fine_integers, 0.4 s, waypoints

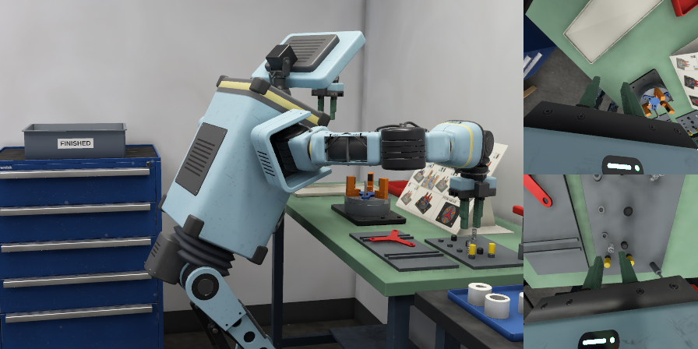R 462 -454 92, 0 0 -100, 100 -1 0, 28. L 456 359 306, 0 0 -100, 49 -87 0, 38. Base. Camera -629 -1768 487, 36 92 -17, 93 -36 1
46208,-45407,9178,22290,22138,4,2809,45555,35905,30636,-30346,-8027,25,3834,0,0,0

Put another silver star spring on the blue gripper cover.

46276,-45373,4236,22266,22121,34,2808,45529,35909,30645,-30345,-8024,22,3834,-13,10,0
